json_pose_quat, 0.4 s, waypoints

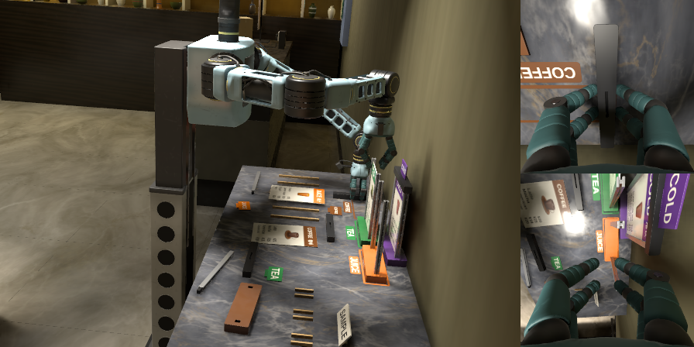R 507 -162 319, 4 0 -100, 100 -2 4, 20, tips 18 -18 131, 19 18 131, -19 18 131, -19 -18 131. L 516 353 19, 0 0 -100, 0 100 0, 21, tips 18 18 132, 19 -19 131, -19 -19 132, -19 19 131. Base. Camera 321 -1623 782, -9 94 -34, 99 11 5
{"right": {"position": [0.507, -0.162, 0.319], "rotation": [0.012, 0.715, 0.699, 0.014], "gripper": 0.020, "thumb": [0.018, -0.018, 0.131], "index": [0.019, 0.018, 0.131], "middle": [-0.019, 0.018, 0.131], "ring": [-0.019, -0.018, 0.131]}, "left": {"position": [0.516, 0.353, 0.019], "rotation": [0.002, 0.000, 1.000, 0.001], "gripper": 0.021, "thumb": [0.018, 0.018, 0.132], "index": [0.019, -0.019, 0.131], "middle": [-0.019, -0.019, 0.132], "ring": [-0.019, 0.019, 0.131]}, "base": [0.000, 0.000, 0.000]}

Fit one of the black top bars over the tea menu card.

{"right": {"position": [0.507, -0.161, 0.319], "thumb": [0.018, -0.017, 0.131]}, "left": {"gripper": 0.002, "thumb": [0.018, -0.008, 0.118], "index": [0.019, 0.018, 0.109], "middle": [-0.019, 0.019, 0.109], "ring": [-0.019, -0.018, 0.110]}}
